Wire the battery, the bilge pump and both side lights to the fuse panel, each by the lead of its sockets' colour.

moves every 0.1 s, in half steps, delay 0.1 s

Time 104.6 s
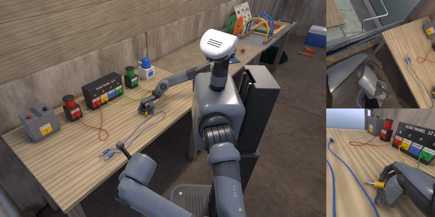C539 R472730520497591459401503514008t518529608i525562609m506544575r487540567e580662555 L472671371515552584559427535048t517498624i528410625m506456575r487460566e551676314

Ri499495500
Rt499498500i500499500
R500504500t500501499i500497498m500500499r500500499
R502508501t500505497i499495496m500500497r500500497
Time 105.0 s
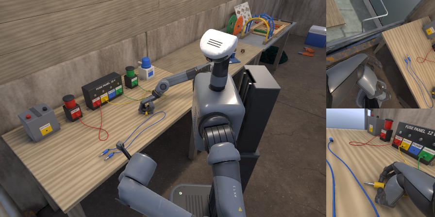C539 R472730520497591459401503514005t518530608i525559609m506544575r487540567e580662555 L472671371515552584559427535048t517498624i528410625m506456575r487460566e551676314

R502508501t500508497i499492496
Ri499494497m500500497r500500497
R499508502t500508499i499492497m500500497r500500497
Rt500508498m500500497r500500497
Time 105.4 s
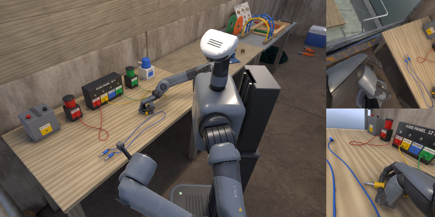C539 R473731520497591459401503514003t518531606i525557608m506544572r487540564e580662555 L472671371515552584559427535048t517498624i528410625m506456575r487460566e551676314

Rm500500497r500500497
Rm500500497r500500497
hold
Rm500500497r500501498
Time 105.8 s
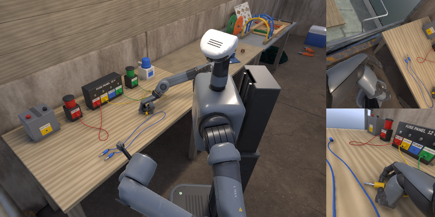C539 R473731520497591459401503514003t518531606i525557608m506544567r487540559e580662555 L472671371515552584559427535048t517498624i528410625m506456575r487460566e551676314

hold
hold
R499498502t501513496i499488493m500501498r500501499e496486505
R500488500t502516494i499485491e497478508
R498470499t503517493i499484490r500501499
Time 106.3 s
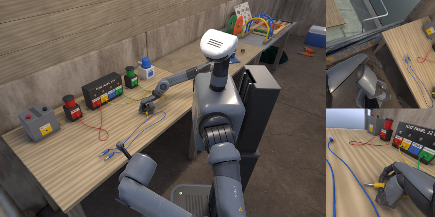C539 R473730520497591459401504514002t516532607i525556608m506545564r487542558e580661555 L472671371515552584559427535048t517498624i528410625m506456575r487460566e551676314

R500456500t503513495i499488493r500501499
R502448501t503508497i499492496m500500499r500501499
R501446498t503508498i499493497
R500452500
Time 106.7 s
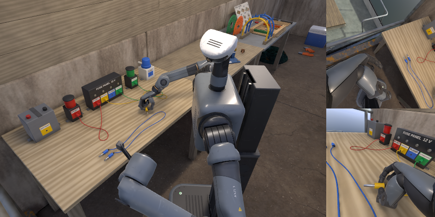C539 R473721520497591459401503514002t516532607i525556609m506545563r486543556e581656556 L472670371515552584559427535048t517498624i528410625m506456575r487460566e551676314

R500462500t503508497
R500478500
hold
hold
